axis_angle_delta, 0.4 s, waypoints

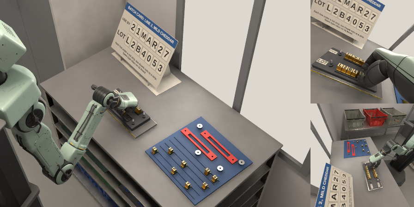R 560 -86 849, 9 16 -98, 86 -50 0, 1, tips 19 42 148, 21 70 150, 8 54 75, -14 51 68. Camera -517 -743 2249, 62 28 -73, 42 -91 0

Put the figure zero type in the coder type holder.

position: 0.2 0.2 -0.3; rotation: -0.92 0.39 0.00 8.2; gripper: 0.0; thumb: 0.1 1.0 -0.3; index: 0.2 -1.1 -0.4; middle: 0.0 0.0 0.1; ring: 0.0 0.0 0.0
